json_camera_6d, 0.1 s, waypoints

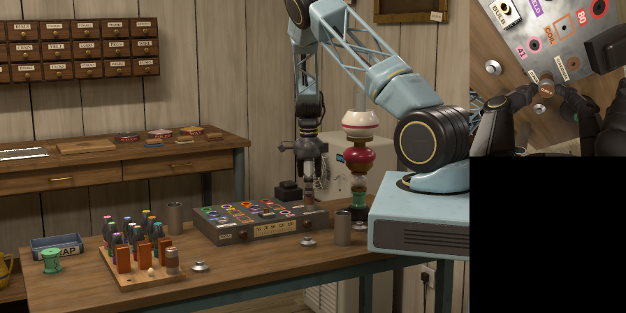R 249 104 2011, 3 98 22, 14 -22 97, 29, tips 0 -30 176, 30 126 155, 0 23 180, -30 126 156. Base. Camera 669, -3 -98 -21
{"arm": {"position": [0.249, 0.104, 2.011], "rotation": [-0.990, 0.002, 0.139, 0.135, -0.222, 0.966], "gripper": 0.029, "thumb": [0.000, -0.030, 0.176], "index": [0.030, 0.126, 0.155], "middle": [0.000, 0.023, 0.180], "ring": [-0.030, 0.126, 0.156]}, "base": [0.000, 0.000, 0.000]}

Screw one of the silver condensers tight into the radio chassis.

{"arm": {"position": [0.249, 0.105, 2.010], "rotation": [-0.992, 0.010, 0.122, 0.117, -0.213, 0.970], "gripper": 0.016, "thumb": [0.000, -0.029, 0.176], "index": [0.030, 0.127, 0.156], "middle": [0.000, 0.023, 0.181], "ring": [-0.030, 0.125, 0.156]}, "base": [-0.001, 0.000, 0.000]}
